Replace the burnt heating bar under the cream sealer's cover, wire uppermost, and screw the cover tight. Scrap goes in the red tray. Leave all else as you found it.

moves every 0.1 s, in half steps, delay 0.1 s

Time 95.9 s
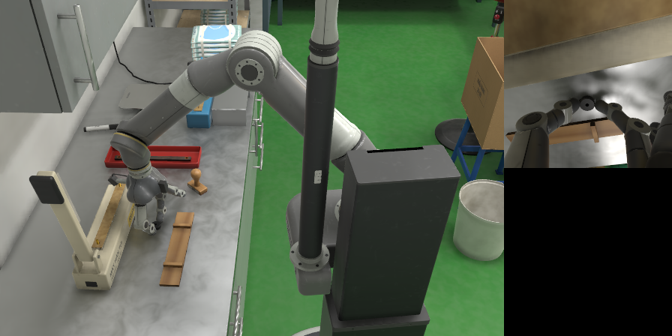C539 R429763516508600497532500595024t500475676i530624657m500522678r470620661e500634502

R500496500t500501499i500498502m500494498r500503497
R500486500t500506498i500495504m500490496r500499500
R500468498500502500500t500508497i500493506m500487495r500495504
R495446495500508500500i500492506m500489496r500494505
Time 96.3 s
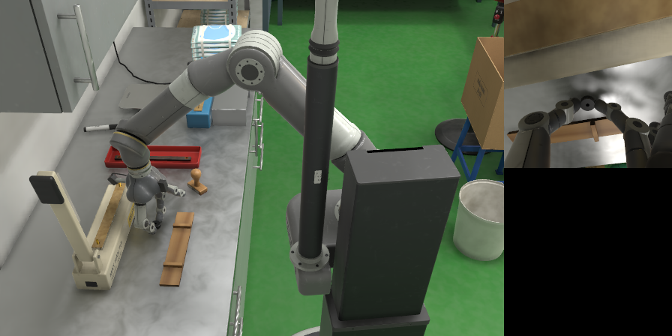C539 R429762516508600497532500595022t500476676i530623658m500520678r470619662e500633502

R486430484500520500500t500509497i500492506m500488496r500495504
R469424468500540500500i500492506r500496502
R455428452500558498500i500492505r500497502
R445438441500570498500i500492505r500497502
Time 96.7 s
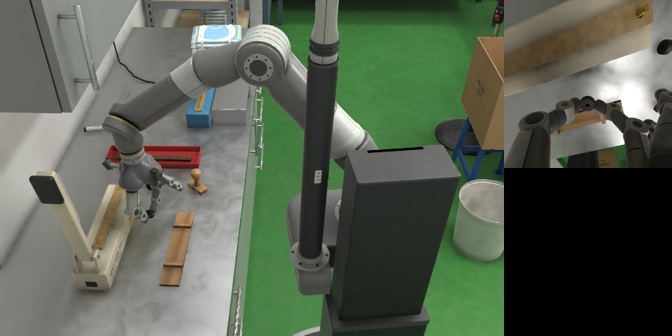C539 R426750514507600496543500590020t500477675i530615664m500520677r470612668e504629498

R438452434500578500500i500492505
R436466430500582500500i500492505
R438480430500582500500i500492504
R440494432500578500500i500492504
